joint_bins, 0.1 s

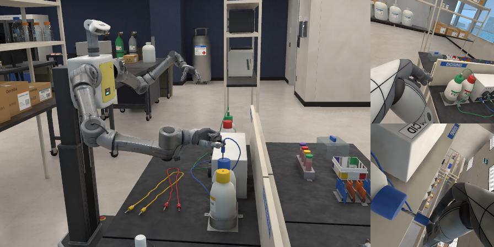R joints 25 54 -24 66 -17 19 -8, 798 -536 298, 94 -32 -13, 33 94 4, 0, tips 18 41 123, 19 60 124, 7 49 68, -11 47 60. L joints 10 59 35 94 101 -90 22, 524 551 407, 0 -77 -64, -100 0 0, 104, tips 9 10 133, 25 -112 135, 7 -113 135, -11 -113 131. Torso joints 827. Base. Camera 842 -1920 772, -14 95 -27, 99 14 -3

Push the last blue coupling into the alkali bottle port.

128 127 128 126 128 129 127 0 128 128 128 128 128 128 128 128 128 128 128 128 128 128 128 128 128 128 128 255 128 128 128 128 128 128 128 128 128 128 128 128 128 128 128 128
